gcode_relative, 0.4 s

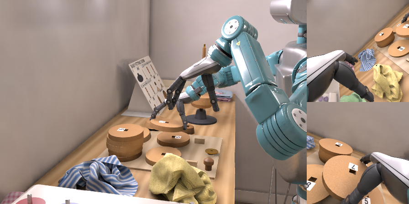R 541 -51 880, 17 29 -94, 97 -24 10, 96, tips 16 -21 118, 22 114 119, 4 113 121. L 409 319 1053, 0 0 -100, -100 0 0, 96, tips 15 12 123, 21 -106 124, 4 -106 125. Base. Camera 313 1260 1289, 21 -95 -24, -98 -22 2

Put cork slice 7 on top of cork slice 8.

T1 G91 G1 X-10.8 Y85.3 Z7.3 A-5.6 B3.9 C-4.5 S96.0
